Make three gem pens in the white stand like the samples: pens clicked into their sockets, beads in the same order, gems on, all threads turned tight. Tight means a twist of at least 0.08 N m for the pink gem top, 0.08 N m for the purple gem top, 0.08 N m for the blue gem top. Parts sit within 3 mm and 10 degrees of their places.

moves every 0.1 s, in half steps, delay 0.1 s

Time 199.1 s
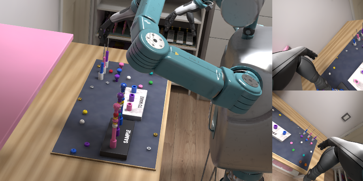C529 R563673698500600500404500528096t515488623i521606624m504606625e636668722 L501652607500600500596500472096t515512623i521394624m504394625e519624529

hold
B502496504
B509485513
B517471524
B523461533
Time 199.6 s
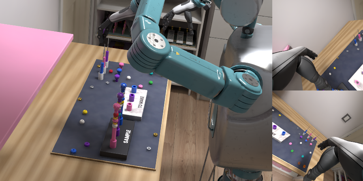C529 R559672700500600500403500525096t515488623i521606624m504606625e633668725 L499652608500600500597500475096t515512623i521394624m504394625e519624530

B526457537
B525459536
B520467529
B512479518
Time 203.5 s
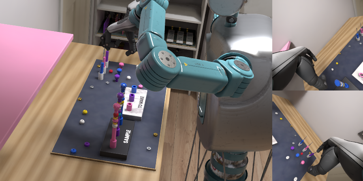C529 R513677708501600500401501487035t515512624i515580625m506543575e602630748 L500658593500600500596500471033t516487612i516422610m506457574e526631518

R400514468499472503500t500509500i500490500 L541520416500518500500t501491498i501503500
R403514469499472503500t500508500i500495500 L541520416499518498500t500493498i500504498m500500498
R415512472499476503500t500502500i500497500 L534516430499516498500t500499499i500503500m500499500
R435510479499482503500t500503500 L526512448499512498500t500499499
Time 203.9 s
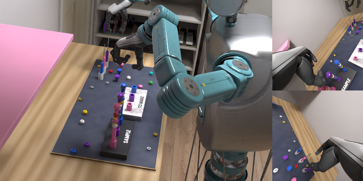C529 R493680701501600500405501468018t515523624i515570625m506543574e582618740 L508662576500600500591500458020t516477607i517429607m506457574e540639499

R462506487499488503500t500502499i500495499m500500499 L516506470m500500501
R485502495t500499500i500499500m500501500 L506502489500502500500t501497500i500501500
Rt500503500i500497500 Lt500494498i501507497m500500498
Rt501508499i501493499m500500498 L498500501t500501500i500501500m500500499
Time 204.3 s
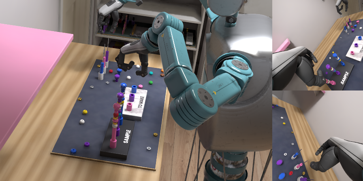C529 R486681699500600500408500461016t515524624i516567625m506543574e573619737 L511663570499600500589500454017t517476606i517431608m506456574e549642492

Rt500501500i500501500m500500501 Lt500500501i500499500m500500501
Rm500500501 Lt500501501m500500501
Lm500500501
R500502500 L500502500
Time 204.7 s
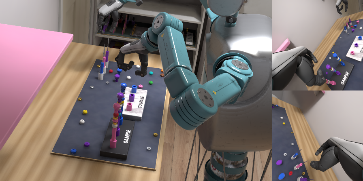C529 R486681699500600500408500462014t515527624i516567625m506544574e573619737 L511663570500600500589500454016t517475607i517432607m506456574e549642492

Re497496499 Le506492498
Re497490497 Le509486496
R500500500e497486497 L500500500e509484496
Re496484495 Le509484496
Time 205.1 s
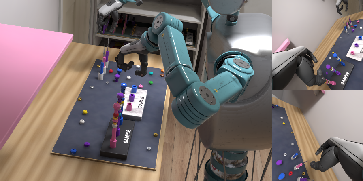C529 R486681699500600500408500462015t515526624i516568625m506544575e573618736 L511663570499600500589500454016t517475606i517431607m506456574e550641492

Re496480495 Le512482497
Re493476494 Le514478497
Re493472494 L500502500e516474496
R500504500e492472492 Le516474496
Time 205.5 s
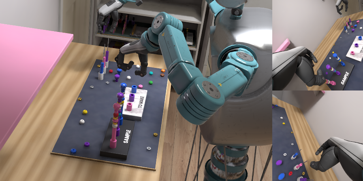C529 R486681699500600500408500462015t515526624i516568625m506544575e572614736 L511663570500600500589500454016t517475606i517431607m506456574e552637491

Re492474492 Le514474497
Re492476492 Le514474497
Re493476494 Le512474497
Re492476492 Le514470498
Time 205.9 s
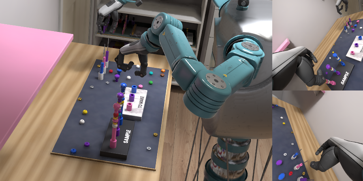C529 R486681699500600500408500462015t515526624i516568625m506544575e570608734 L511664570500600500589500454016t517475606i517431607m506456574e555631491

Re492474492 Le513470499
R502500499e492474490 L500500500e511470500
Re492476492 Le509472501
Re492478492 Le509470501
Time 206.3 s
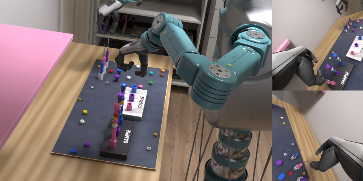C529 R486681699500600500408500461015t515526624i516568625m506544575e569603732 L511664570500600500589500454016t517475606i517431607m506456574e558625490

Re492482492 L500498500e508474499
R500500500e493486494 Le506480500
Re498488496
R498496501 L500498500
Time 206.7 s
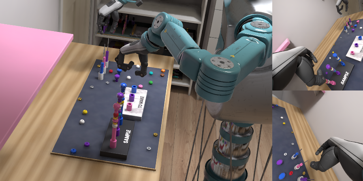C529 R486681699500600500408500462015t515526624i516568625m506544575e567599731 L511663570500600500589500454016t517475606i517431607m506456574e559619490

Re499496498 Le502492499
hold
hold
hold
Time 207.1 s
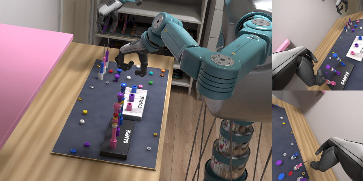C529 R486681699500600500408500462015t515526624i516568625m506544575e567598730 L511663570500600500589500454016t517475606i517431607m506456574e560618490

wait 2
R502498504
R503494512500502500500
R505488522502506499500
R506482536502510499500
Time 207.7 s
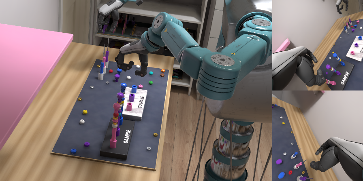C529 R486680701500600500407500463015t515526624i516568625m506544575e568598731 L511663570500600500589500454016t517475606i517431607m506456574e560618490

R510476546504512500500e522480511
R515472557504514500500e529474512
R519468566502516499500e534474514
R525466572501518497500e542476517
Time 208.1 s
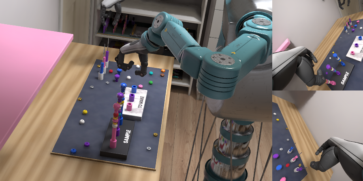C529 R489675712500600503404501471015t515526624i516568625m506544575e572594733 L511663570500600500589500454016t517475606i517431607m506456574e560617490

R530464578502522499500e549476519
R537462580500526500500e553476519
R544464581497528499500e558478519
R550466579493528499500e563486522
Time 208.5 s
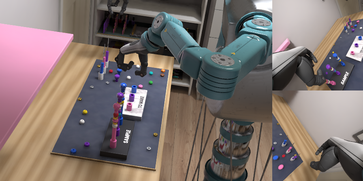C529 R496667728501600502401501488015t515526624i516568625m506544575e583589737 L511663570500600500589500454016t517475606i517431607m506456574e560618490

R556472574490528497500e567492522
R560478566488528498500e569498521
R561484559486526497500e569506519
R561492553487522499500e566514518
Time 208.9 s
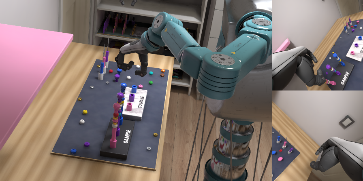C529 R508662742501600494400502508015t515526624i516568625m506544575e597587742 L511663570500600500589500454016t517475606i517431607m506456574e560618490

R558500547491516499500e561522518
R554506541496510500500e559530517
R548512532e552538515
R540518523500498500500e545544514
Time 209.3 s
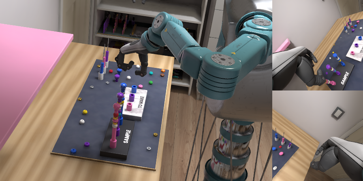C529 R520662752500599487402502519015t515526624i516568625m506544575e611592746 L511663570500600500589500454016t517475606i517431607m506456574e560618490

R532522509500492500500e538550513
R522526495497490499500e526552511
R511528485497488499500e515554509
R501528476498484501500e508556508
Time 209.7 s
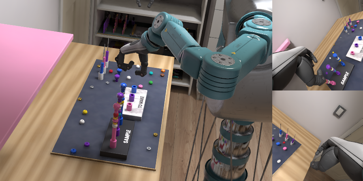C529 R526667753501599486401502513015t515526624i516568625m506544575e619602748 L511663570500600500589500454016t517475606i517431607m506456574e560618490

R493526466498482501500e496552506
R487522458500480500500e487548505
R481518454501478502500
R476512452503478503500
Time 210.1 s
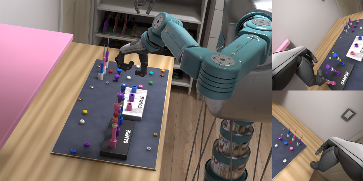C529 R524672745502599486400502499015t515526624i516568625m506544575e619613750 L511663570500600500589500454016t517475606i517431607m506456574e560618490

R474508452505478502500e472538501
R471502451505476502500e468528500
R471498451506478504500e467518498
R473496455508478503500e469516498
